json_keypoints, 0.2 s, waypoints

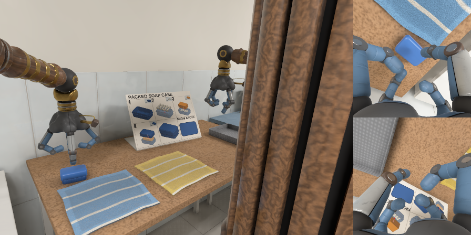R 631 -243 1031, 0 0 -100, 0 100 0, 24, tips 0 -20 185, 34 0 132, 0 24 137, -34 0 132. L 509 466 918, 0 0 -100, -99 -13 0, 51, tips 0 39 177, 34 0 132, 0 -32 170, -34 0 132. Base. Camera -315 385 1292, 89 -36 -27, -36 -93 4
{"right": {"points": [631.4, -242.9, 1151.5, 631.2, -265.1, 1031.5, 631.2, -220.9, 1031.5], "thumb": [0.0, -19.8, 184.5], "index": [34.0, 0.1, 132.4], "middle": [-0.1, 23.9, 136.6], "ring": [-34.3, -0.1, 132.4]}, "left": {"points": [508.9, 465.3, 1038.5, 474.0, 460.9, 918.4, 544.3, 470.4, 918.5], "thumb": [0.0, 38.8, 176.7], "index": [34.2, -0.1, 132.0], "middle": [-0.2, -31.7, 170.1], "ring": [-34.1, 0.3, 132.1]}, "base": [0.0, 0.0, 0.000]}

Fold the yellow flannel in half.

{"right": {"points": [631.5, -243.0, 1151.4, 631.3, -267.6, 1031.4, 631.3, -218.3, 1031.4], "thumb": [0.0, -31.7, 186.5], "index": [33.8, 0.1, 132.4], "middle": [-0.1, 18.0, 137.4], "ring": [-34.7, -0.1, 132.5]}, "left": {"points": [509.2, 465.3, 1038.4, 472.4, 460.7, 918.3, 546.2, 470.6, 918.4], "thumb": [0.0, 38.9, 177.1], "index": [34.4, -0.1, 132.3], "middle": [-0.2, -35.8, 173.6], "ring": [-34.3, 0.3, 132.4]}}
